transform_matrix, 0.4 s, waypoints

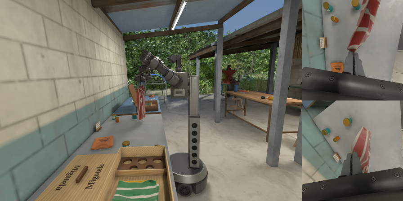R 476 -55 458, 34 13 -93, -94 1 -34, 2. L 479 193 456, 33 -14 -93, -94 1 -33, 2. Base. Camera 25 1670 602, 21 -96 -19, -98 -20 -5
right matrix: 0.034 -0.940 0.339 0.476 -0.992 0.010 0.129 -0.055 -0.125 -0.340 -0.932 0.458; gripper: 0.002
left matrix: -0.059 -0.942 0.329 0.479 -0.990 0.012 -0.144 0.193 0.132 -0.334 -0.933 0.456; gripper: 0.002
base: 0.000 0.000 0.000

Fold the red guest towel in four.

right matrix: 0.027 -0.940 0.341 0.476 -0.992 0.018 0.127 -0.056 -0.126 -0.341 -0.932 0.461
left matrix: -0.062 -0.940 0.336 0.480 -0.990 0.015 -0.142 0.192 0.129 -0.341 -0.931 0.458; gripper: 0.000
base: 0.000 0.000 -0.001
